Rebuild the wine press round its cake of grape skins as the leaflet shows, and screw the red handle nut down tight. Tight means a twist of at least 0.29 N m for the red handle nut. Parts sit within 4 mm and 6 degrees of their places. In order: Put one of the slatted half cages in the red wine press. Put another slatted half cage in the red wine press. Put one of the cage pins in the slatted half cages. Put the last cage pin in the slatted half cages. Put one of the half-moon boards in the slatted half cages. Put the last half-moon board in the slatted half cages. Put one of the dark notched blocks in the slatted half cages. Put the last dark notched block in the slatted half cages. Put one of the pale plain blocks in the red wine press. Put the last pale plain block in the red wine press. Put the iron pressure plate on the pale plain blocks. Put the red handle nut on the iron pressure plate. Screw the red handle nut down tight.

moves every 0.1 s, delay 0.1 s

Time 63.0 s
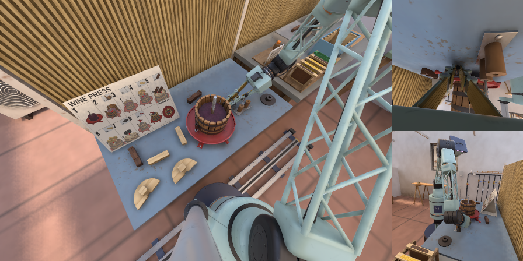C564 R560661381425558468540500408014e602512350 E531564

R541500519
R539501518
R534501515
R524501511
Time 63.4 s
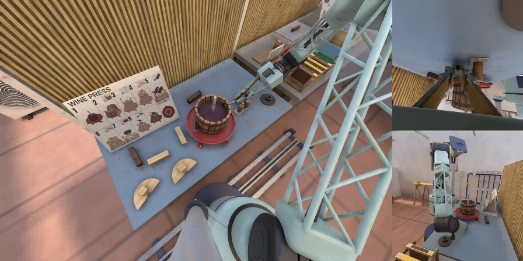C564 R576661388425557467540500408014e612518351 E531564

R515501507
R507500503
hold
hold
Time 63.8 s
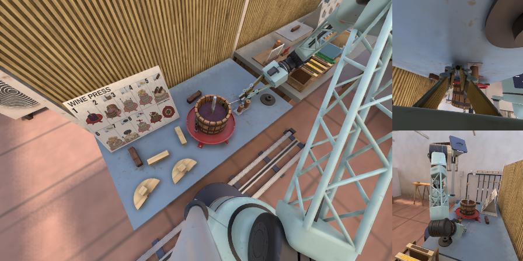C564 R581662390425558468539500408014e614520351 E531564

hold
hold
R500492501
R500483501
R500474500
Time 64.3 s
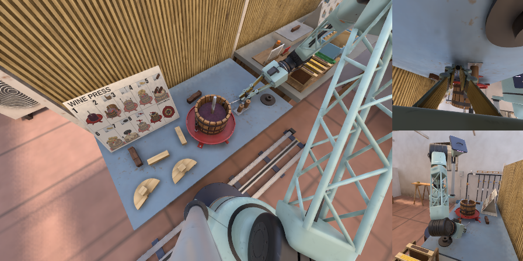C564 R580659390425558468540500408014e613518349 E531564

R500469500
R500461499
R499453498
R496444496500499499500
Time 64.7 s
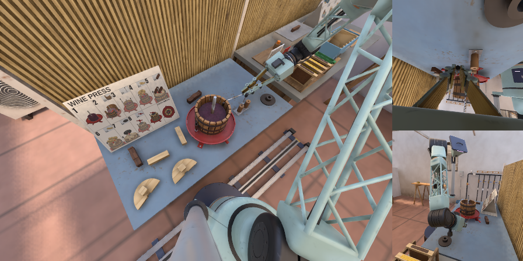C564 R580644390425559468539500408014e611505343 E531564

R492438495501498497500
R488436491502498495500
R486438488502498494500
R483442486502498493500
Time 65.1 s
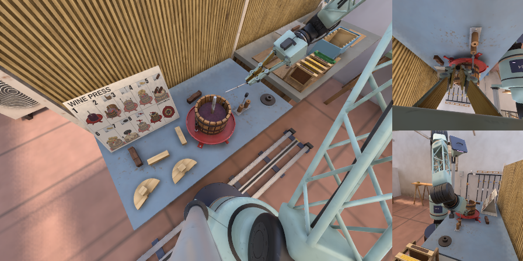C564 R577618387430565470540501408014e600483328 E531564

R480448485503498492500
R479453483503497490500
R478457482504497490500
R476461481505497489500
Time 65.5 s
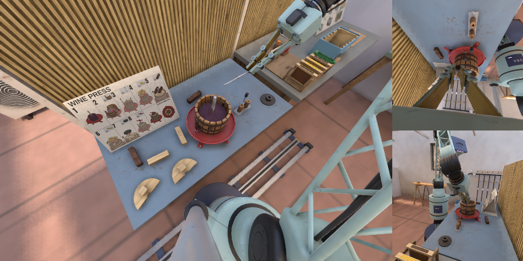C564 R568596380441576473542500409014e585462309 E531564

R474464479505498488500
R472467478506498487500
R471470477507497486500
R470471475507497485500
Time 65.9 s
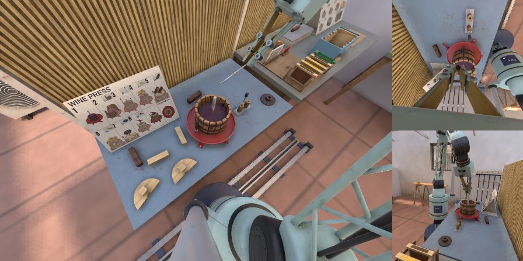C564 R557582371457588479545500411014e569446286 E531564

R469475474508497485500
R468478474508497485500
R469482475508498486500
R471486477507498487500
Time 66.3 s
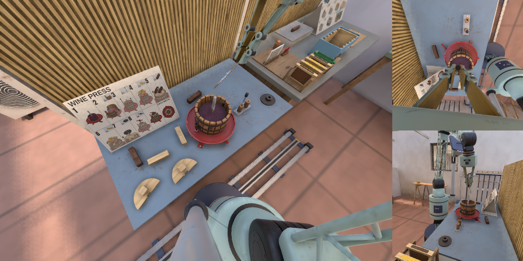C564 R543571360480597489548500413014e556436260 E531564

R473489478507498488500
R474492479507498489500
R475494479507498490500
R476497481506498491500
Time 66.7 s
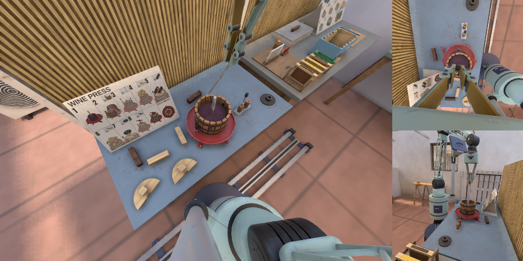C564 R531567350500600501551501414014e550432243 E531564

R479499483505498492500
R487500490503498495500
R495500496
hold
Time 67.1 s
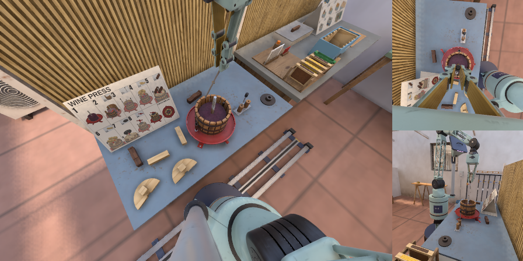C564 R524567345512599509554501416014e549431237 E531564

hold
hold
hold
R501500501 B499500500
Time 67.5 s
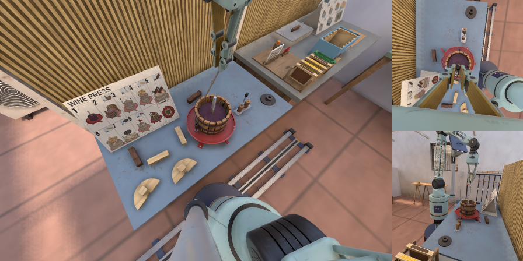C564 R524567345510599508553501415014e549431237 E531564

R502500501 B498501500
R503500502 B497501500
R503500503 B496501500
R504499503 B495502500
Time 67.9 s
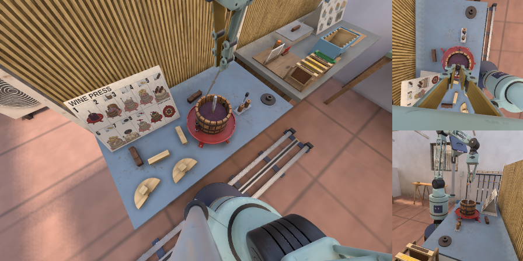C564 R525567346510599507553501415014e549432238 E531564

R504500504 B494503500
R506500504 B493503500
R507500505 B493503500
R508500505 B492504500
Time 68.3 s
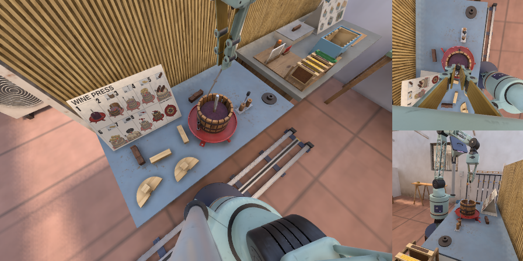C564 R528567347510599507553501416014e549432239 E531564

R507500505 B491504500
R507500505 B491503500
R508500506 B491504500
R509500507 B490505500
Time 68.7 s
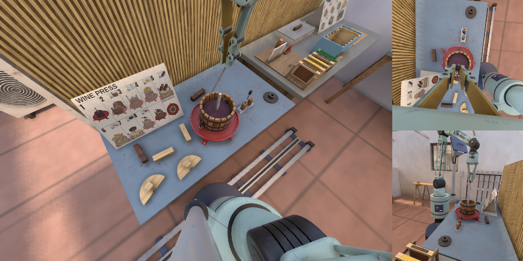C564 R531567350509599508554501416014e549432240 E531564

R509500507 B490504500
R509500506 B490504500
R508500506 B491504500
R507500506 B491504500
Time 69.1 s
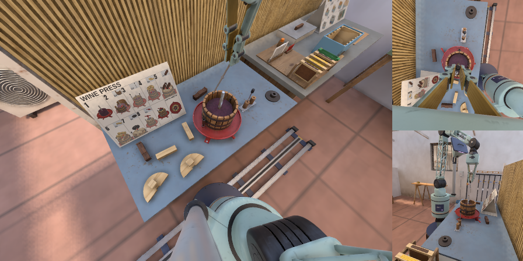C564 R535567352509599507553501415014e550432242 E531564

R508500506 B491504500
R507500505 B491503500
R507499504 B492503500
R506499504 B494503500
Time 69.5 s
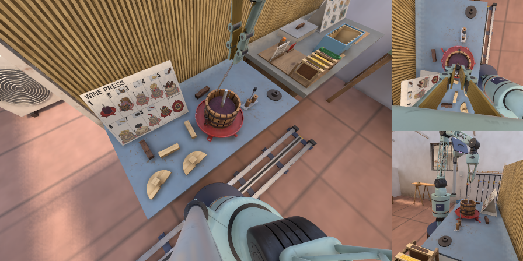C564 R538567355510599508554501416014e550432244 E531564

R505501504 B494503500
R505500503 B495502500
R503500503 B496502500
B497501500
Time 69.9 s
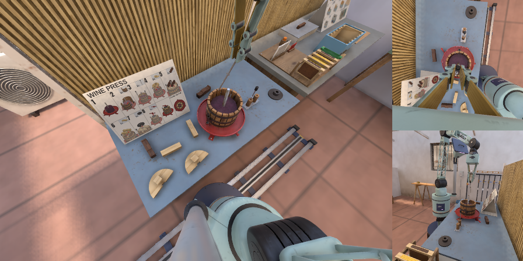C564 R540567356510599508553501415014e550433245 E531564

R500500501
R501499500
R501500501 B500501500
hold
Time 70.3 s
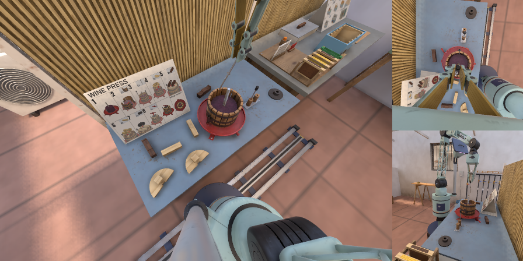C564 R540567356510599508553501416014e550432245 E531564

R501500501 B498500500
R502500502 B497500500
R502500502 B497502500
R502500502 B497502500
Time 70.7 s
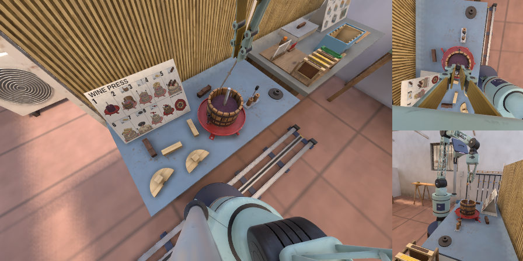C564 R541567357510599508554501416014e550433245 E531564

R503500502 B497501500
R504500502 B497501500
R504501503 B496502500
R505500503 B495502500
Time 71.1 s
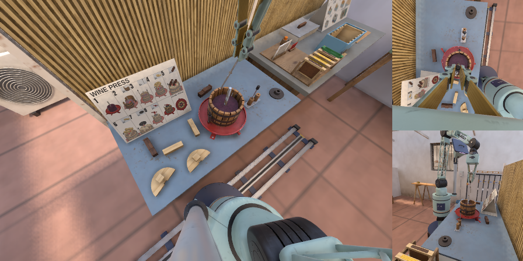C564 R542567358510599507553501415014e551433246 E531564

R504499504 B494502500
R505499504 B494503500
R505500504 B494503500
R506501504 B493503500
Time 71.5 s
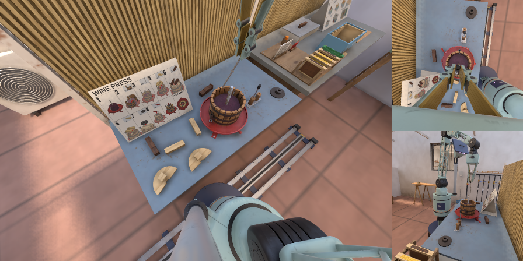C564 R544567359510599508554501416014e551433247 E531564

R507500504 B492503500
R507500505 B492503500
R508499505 B492504500
R507500506 B491504500
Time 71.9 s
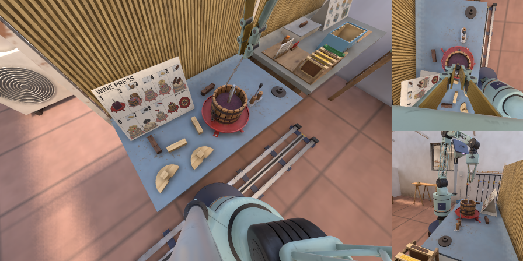C564 R548567362509599508554501416014e552433249 E531564

R507500506 B491504500
R508500506 B491504500
R509500507 B490504500
R510499506 B489504500
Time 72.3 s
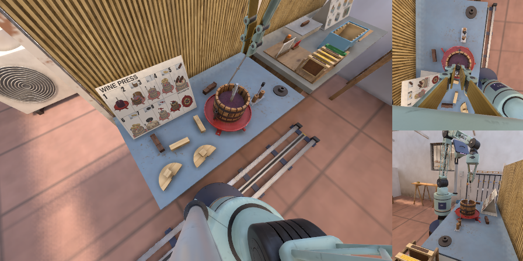C564 R551567364510599507554501416014e552434252 E531564

R509500507 B489505500
R510501507 B489505500
R510501508 B488505500
R512499508 B488505500
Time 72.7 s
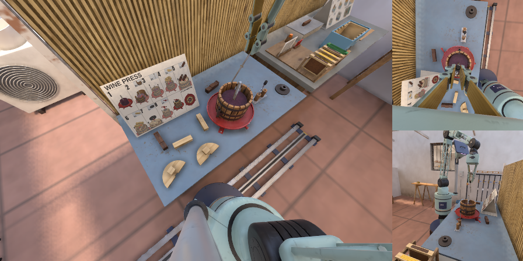C564 R555567368510599507553501416014e553434254 E531564

R510499508 B487505500
R511500508 B487505500
R511500508 B487506499
R512500509 B487506500
